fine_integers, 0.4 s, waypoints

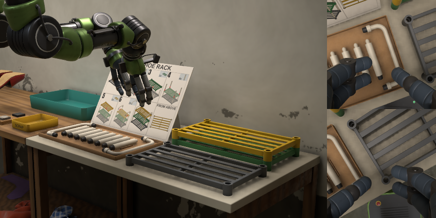R 548 51 209, 24 0 -97, -1 -100 0, 25, tips 0 -21 145, 12 20 147, -12 20 147. L 550 203 210, 29 0 -96, -1 -100 0, 24, tips 0 21 145, 12 -20 146, -12 -20 146. Base. Camera -41 -1413 541, 40 89 -22, 91 -41 1
54838,5066,20939,-31160,95,-3812,2450,0,-2128,14539,1151,2032,14679,-1151,2032,14679,54978,20322,20977,31044,-106,4658,2406,0,2114,14529,1151,-2003,14633,-1152,-2002,14633,0,0,0

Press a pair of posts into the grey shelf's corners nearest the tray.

54840,5029,20931,-31162,96,-3808,2436,0,-2122,14572,1152,2113,14670,-1152,2113,14670,54981,20284,20977,31044,-106,4663,2410,0,2140,14536,1151,-2013,14653,-1152,-2013,14653,4182,-2642,2199
